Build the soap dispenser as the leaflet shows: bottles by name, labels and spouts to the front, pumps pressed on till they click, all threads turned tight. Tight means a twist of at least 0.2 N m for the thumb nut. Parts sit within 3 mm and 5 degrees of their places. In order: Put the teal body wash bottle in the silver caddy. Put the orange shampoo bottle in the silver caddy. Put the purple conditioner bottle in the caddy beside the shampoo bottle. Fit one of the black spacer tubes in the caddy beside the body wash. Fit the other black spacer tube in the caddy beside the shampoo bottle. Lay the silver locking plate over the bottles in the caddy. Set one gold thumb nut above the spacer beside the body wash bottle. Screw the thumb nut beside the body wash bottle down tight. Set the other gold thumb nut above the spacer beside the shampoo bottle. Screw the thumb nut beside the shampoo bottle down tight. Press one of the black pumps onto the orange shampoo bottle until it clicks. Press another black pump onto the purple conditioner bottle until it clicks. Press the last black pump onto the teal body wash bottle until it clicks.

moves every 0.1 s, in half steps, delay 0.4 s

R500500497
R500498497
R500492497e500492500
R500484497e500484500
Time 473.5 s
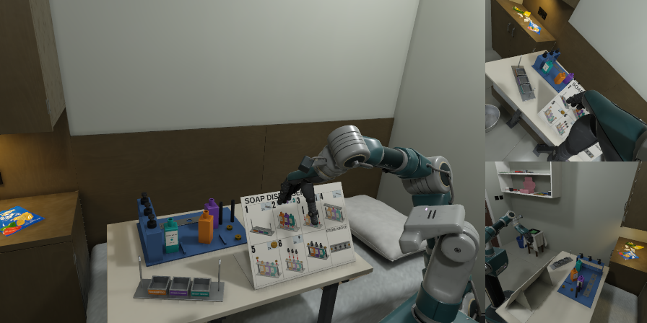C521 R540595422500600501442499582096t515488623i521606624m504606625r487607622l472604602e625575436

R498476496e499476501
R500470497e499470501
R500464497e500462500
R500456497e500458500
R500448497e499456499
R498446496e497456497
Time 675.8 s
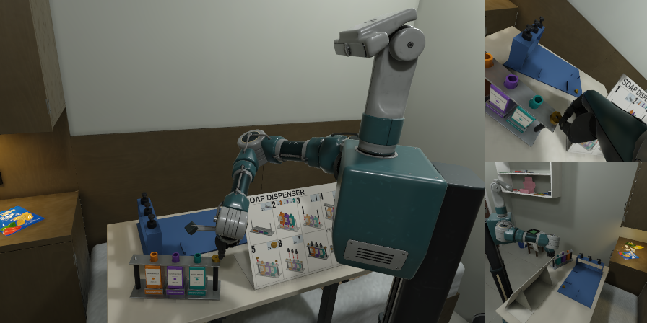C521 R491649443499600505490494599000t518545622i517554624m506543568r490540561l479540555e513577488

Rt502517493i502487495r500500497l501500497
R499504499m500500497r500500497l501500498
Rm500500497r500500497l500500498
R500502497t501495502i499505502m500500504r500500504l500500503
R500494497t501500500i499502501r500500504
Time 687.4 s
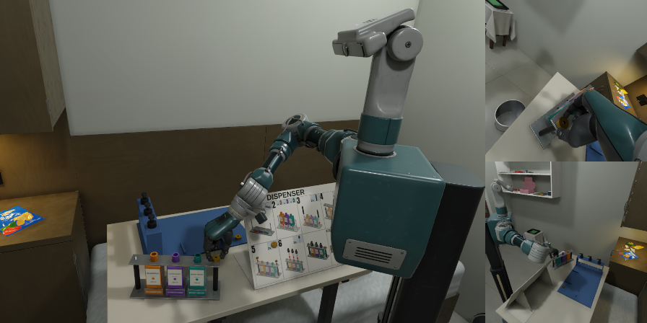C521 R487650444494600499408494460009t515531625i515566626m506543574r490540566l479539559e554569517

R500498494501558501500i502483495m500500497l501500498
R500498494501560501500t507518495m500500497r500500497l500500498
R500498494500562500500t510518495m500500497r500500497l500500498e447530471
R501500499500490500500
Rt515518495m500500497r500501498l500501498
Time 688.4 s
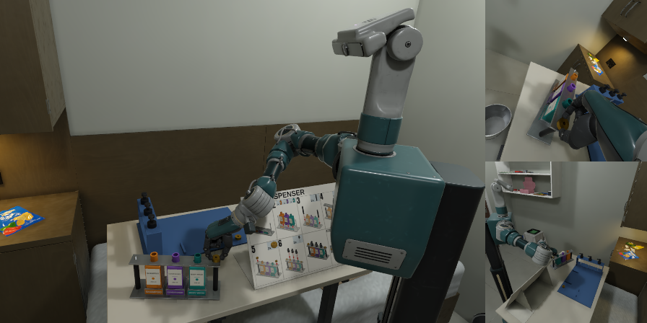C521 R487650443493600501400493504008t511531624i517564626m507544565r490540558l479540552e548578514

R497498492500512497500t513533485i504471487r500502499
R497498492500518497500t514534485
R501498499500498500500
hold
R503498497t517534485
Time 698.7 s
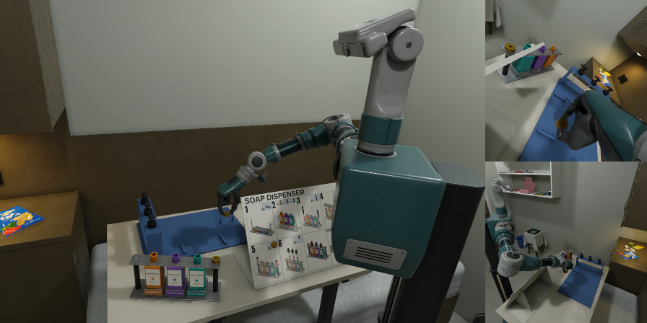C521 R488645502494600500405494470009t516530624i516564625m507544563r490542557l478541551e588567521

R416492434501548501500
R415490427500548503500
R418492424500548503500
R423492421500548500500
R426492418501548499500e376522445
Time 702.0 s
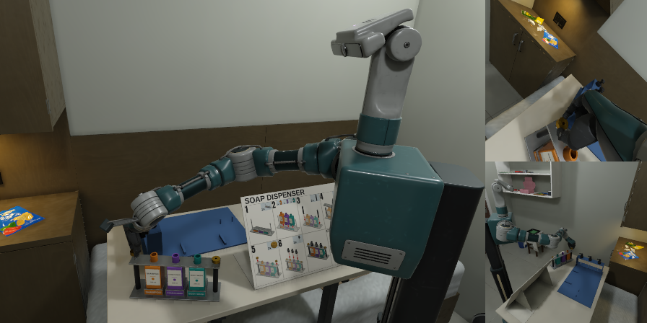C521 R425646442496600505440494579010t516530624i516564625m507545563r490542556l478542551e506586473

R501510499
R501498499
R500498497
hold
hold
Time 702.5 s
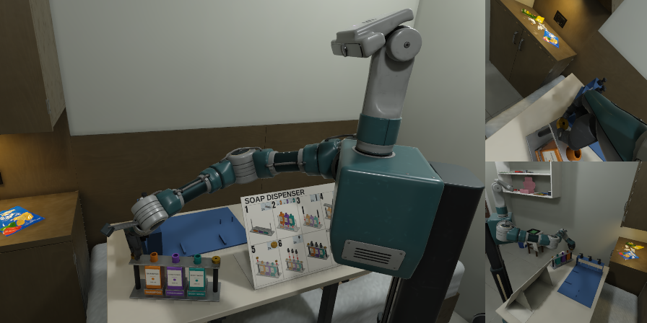C521 R426649442496600505440494579010t515530624i515564625m507545563r490542556l478542551e506587473

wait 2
Rt502512497r500501499
Rt501506499i501494499
Rt500499500i500501500r500499500
Rr500499501
Rt500499500i500502500
Rt500498500i500502500
Rt500497500i500503500
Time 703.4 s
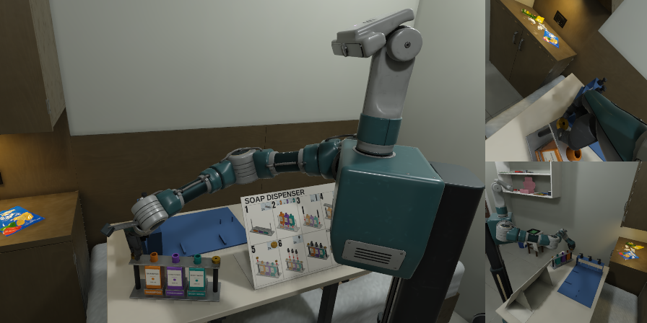C521 R425648442496600505440494579011t515529624i515565625m507545563r490543556l478542550e506587473

Rt501493500i500506500m500499505r500499504l500500503
Ri500506500m500498507l500499503
Rm499499508l501498506
Rt500498500m499500506r500499505l500499503
Rm500501504
Rm500500502r500500504l500500502
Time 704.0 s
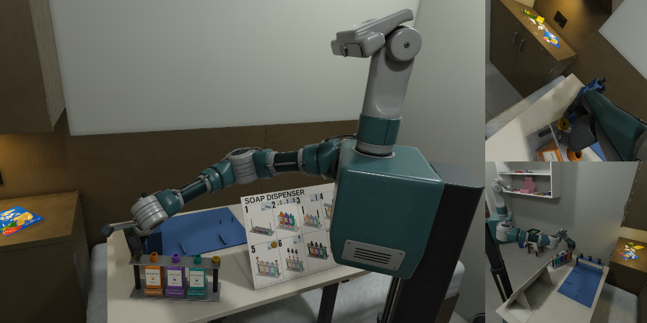C521 R425649442496600505440494579019t515523624i515570625m507544565r490541559l478542552e506587473

Rm500500502r500500502
Rr500500502
Rr500500501l501500501
Rl501500501
hold
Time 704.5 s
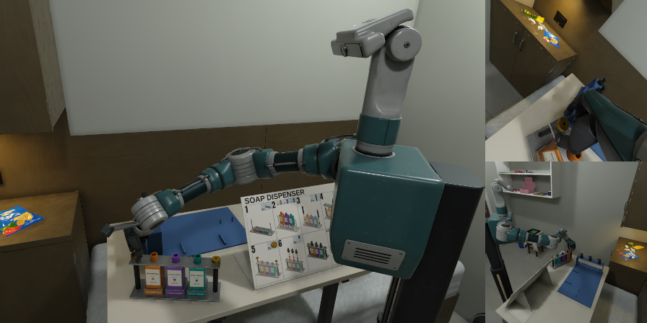C521 R425649442496600505440494579023t515520624i515574625m506543574r490540566l478540558e506587473

R489498500l500499501
R469498504
R459498511
R464498521
R484498531
R504498537
R522498532t498502500
R537500522t494503500
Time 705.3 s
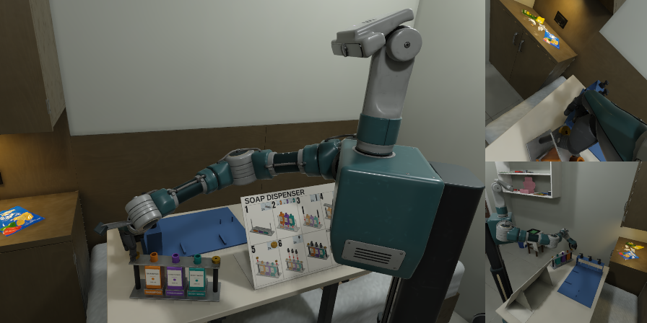C521 R419649444497600505439494579025t515519624i515574625m506543574r490540566l478539559e504587469

R544500506e515496531
R544502486t488497500
R532500467t486489501
R513504452t484483502
R489508454t486477503
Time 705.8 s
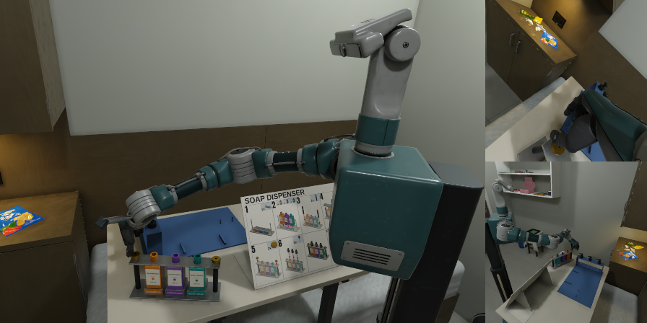C521 R420648450495600504440494580017t528527624i515574625m506543574r490540566l478539559e507587476

R471510464t490471504
R469512484t496467505
R473512502t500467504
R486514514t508468504
R503514520t513471504
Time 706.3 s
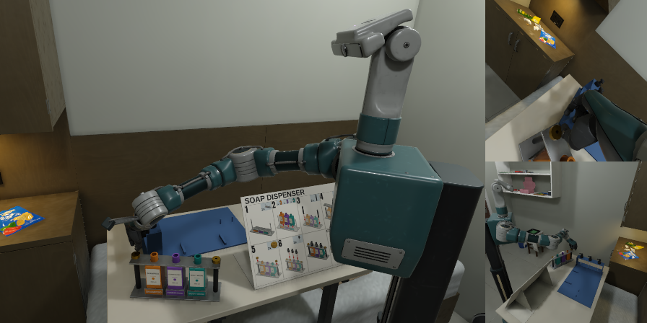C521 R423647446496600505441493580005t506538619i515574625m506543574r490540566l478539559e505586471

R524512515t518475504
R540514505t520480503
R541514486t521484501e516502527
R535506470t523493500e507502510
R519500460t517502500e497502492
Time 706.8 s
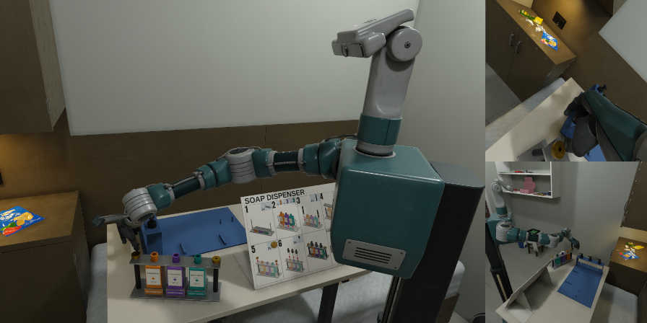C521 R418646451497600505439494579027t499517622i515574625m506543574r490540566l478539559e506586473

R503500459t499515500
R498500468500500500500t491518500
R502500474t490515500
R508500486
hold
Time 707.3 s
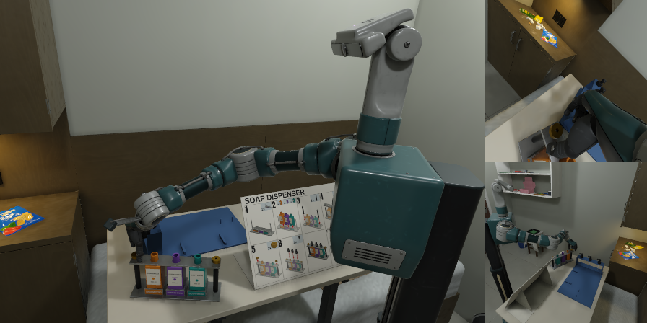C521 R425648446496600505439494579041t526502624i515574625m506543574r490540566l478539559e507587474

hold
hold
hold
hold
R501498501
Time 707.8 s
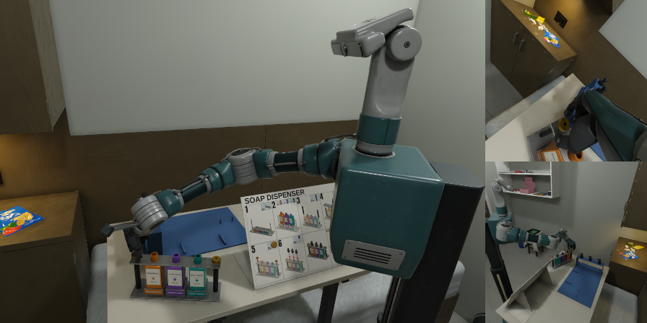C521 R425649442496600504439494579024t515520625i515574625m506543574r490540566l478539559e506587473

R500500506
R482500507
R463500509
R461498515
R471498528
R491498536t500504499
R511498538t498505499
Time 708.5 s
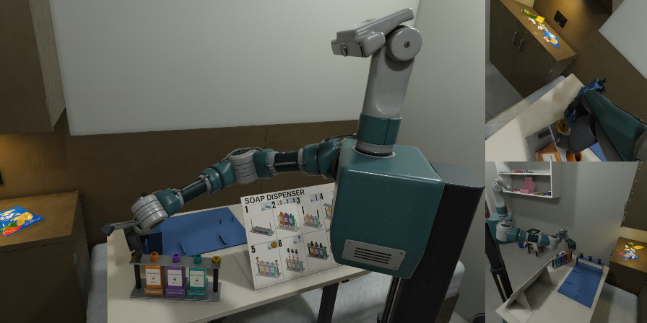C521 R423649444496600504439494579024t515519625i515574625m506543574r490540566l478539559e505587471

R530500529
R543500516t492503499e518496536
R544502492t491498500
R533502471t493494501
R512502459t497494501
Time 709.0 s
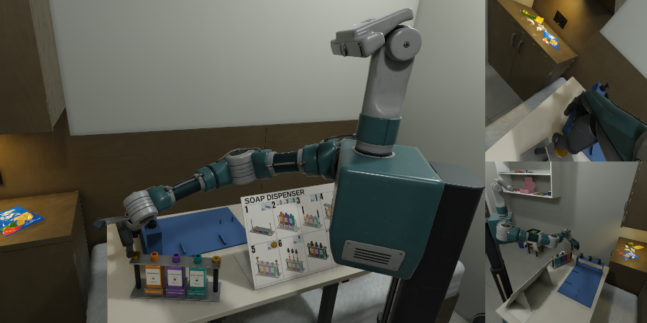C521 R418648451496600504439494579022t521522624i515574625m506543574r490540566l478539559e507587474

R492500456t499494501
R477500469t502495501
R466500484t506497501
R465498508t507501500
R472498526t506504500
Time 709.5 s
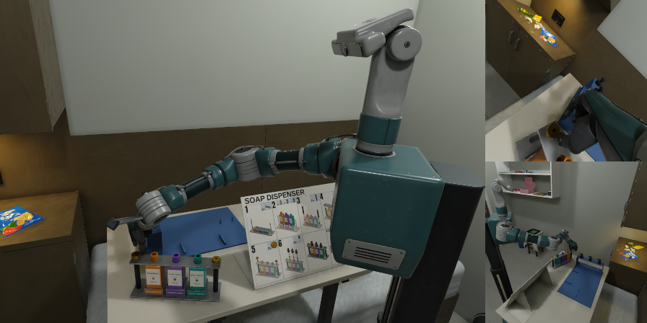C521 R425649448496600504439494579022t509522624i515574625m506543574r490540566l478539559e507587475

R492498537t503505499
R511498538t501506499
R530498529t497506499e518498536
R541500515t493503500e518496536
R544502492t491498501
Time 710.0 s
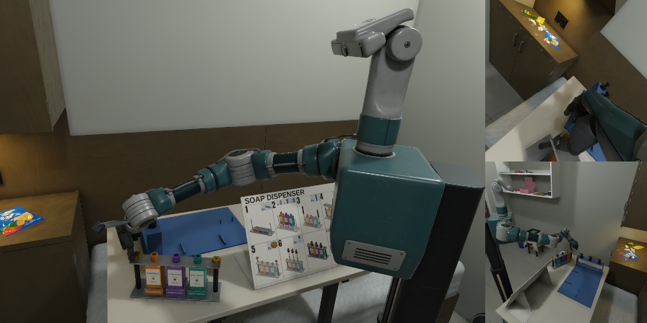C521 R417649447497600504439495579028t517515625i515574625m506543574r490540566l478539559e505587470

R535504472t492494501
R516504457t495491501
R495502453t498490501
R477502464t501490501
R464500480t506493501
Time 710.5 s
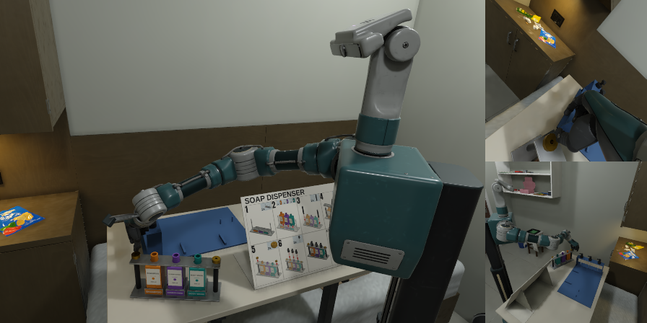C521 R424648452496600504440494580016t515528623i515574625m506543574r490540566l478539559e509587478

R465500505t508499501
R472498523t508504501
R494500536t505505500
R512498537t502506500
R530498526t499506500e516496535
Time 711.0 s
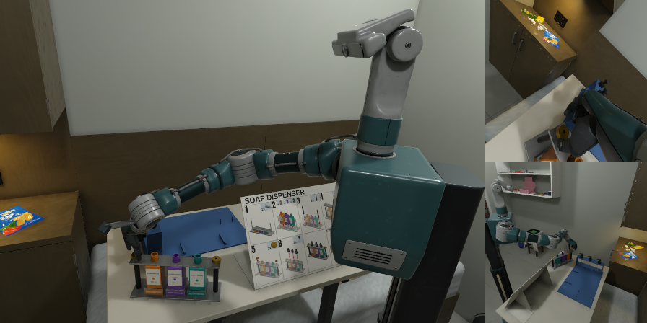C521 R420649444496600504439494579030t511513624i515574625m506543574r490540566l478539559e505588470

R541500515t494506500e515494534
R544500495t491502500
R539502474t489495500
R519504457t488490501
R499502449t491487501
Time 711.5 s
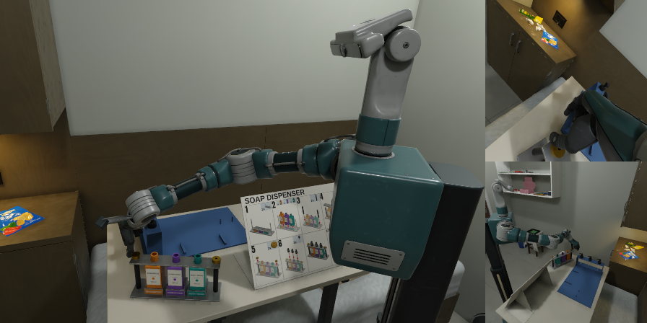C521 R420649451496600504440494580020t527523624i515574625m506543574r490540566l478539559e507586476

R498504456t496487501
R504502467t504489501
Rt506495501
R506498494t506502501
Rt504504500
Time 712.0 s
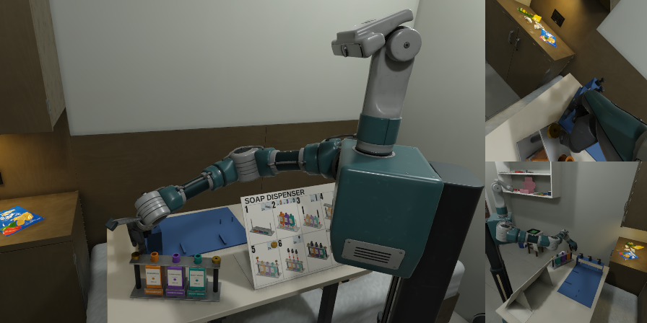C521 R425649447496600505440494580021t506522623i515574625m506543574r490540566l478539559e507587474

R503500497t503504500
hold
hold
R482500502t500501500
R463500506
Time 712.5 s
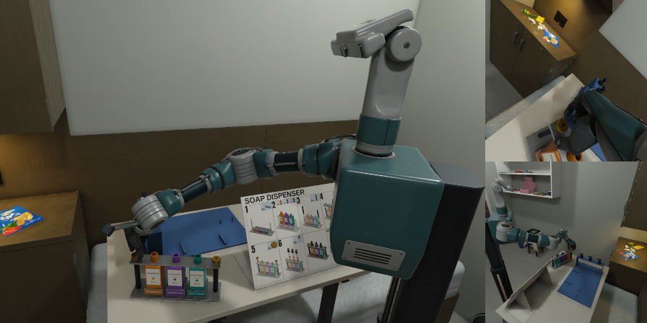C521 R425649444496600504439494579025t515519624i515574625m506543574r490540566l478539559e507588473

R461500515
R472500526
R491498538t500505500
R509498539t499506499
R529498530t496506499e516494535
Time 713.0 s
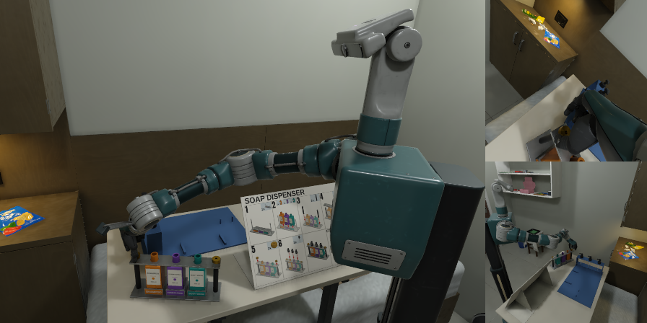C521 R420649445497600504439495579027t515516625i515574625m506543574r490540566l478539559e505588470

R543500516t492504499
R545502493t490498500
R535504472t492494501
R515502459t495492501
R493500458t500495501
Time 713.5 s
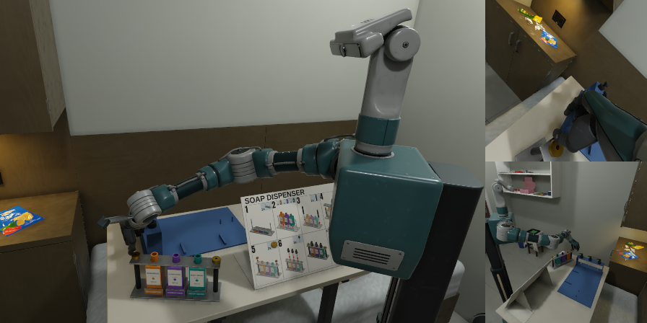C521 R421649452496600504440494580016t519527623i515574625m506543574r490540566l478539559e508586476

R475500471t503496501
R464500485t507498501
R465498508t508501500
R472498526t508505500
R492498537t504506499
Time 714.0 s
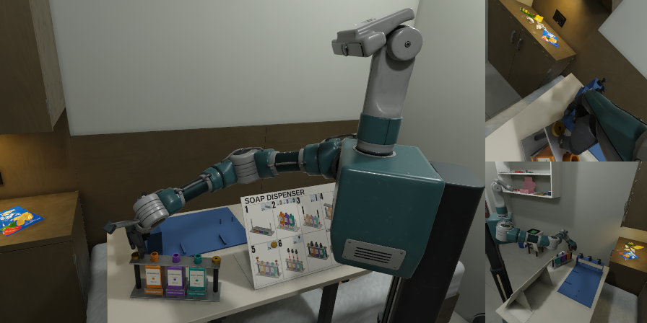C521 R424650445496600504439494579026t508518624i515574625m506543574r490540566l478539559e506588473

R511498538t501507499
R529498528t497505499e516496535
R541500515t494503500e518496536
R544502492t492498500
R536504471t491494501
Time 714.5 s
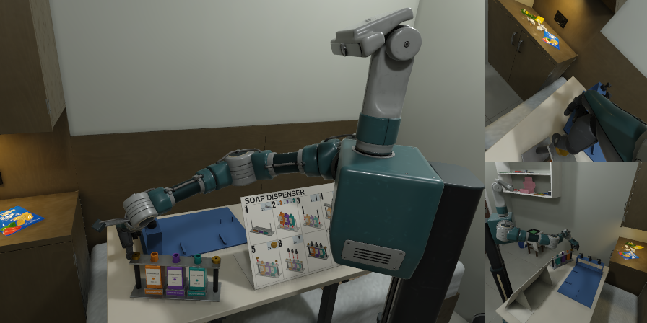C521 R418649450496600504439494579024t523520624i515574625m506543574r490540566l478539559e506588472

R520504453t493490501
R507502443t496488502
R500502456t500488502
Rt503494501
Rt504500500
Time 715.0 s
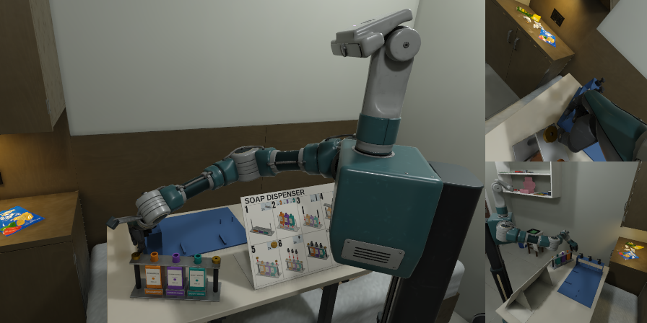C521 R426649449496600504440494580016t511528623i515574625m506543574r490540566l478539559e508588477

Rt503503500
Rt502503500
Rt501502500
R501498496500496500500t501499500i500501500
R504496496500474500500
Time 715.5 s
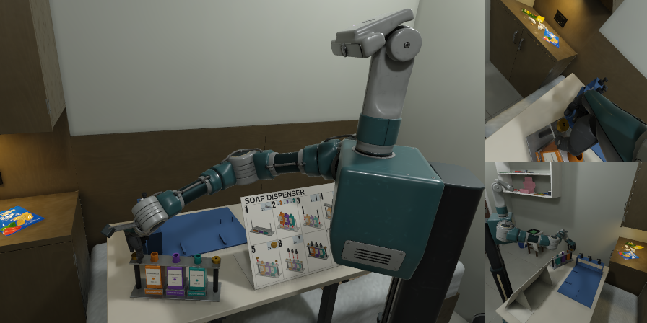C521 R425650444496600504439494579026t514518624i515574625m506543574r490540566l478539559e507588473

R508492497501450501500t500499500e521482548
R508490500501430501500
R507490498500418500500
R504494498500412500500
R504496498500408500500e537474554
